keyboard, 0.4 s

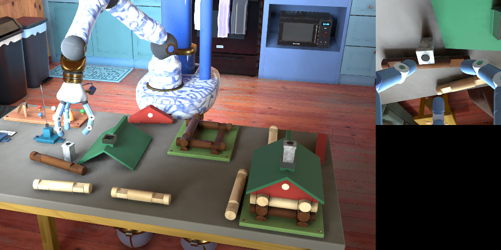R -361 592 1171, -9 97 -22, 53 -14 -84, 68, tips 0 -42 147, 36 21 146, -36 21 147. Base. Camera 710, 0 44 90, 100 0 0

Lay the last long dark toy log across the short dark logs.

> a36 f52 s18 q2 j1
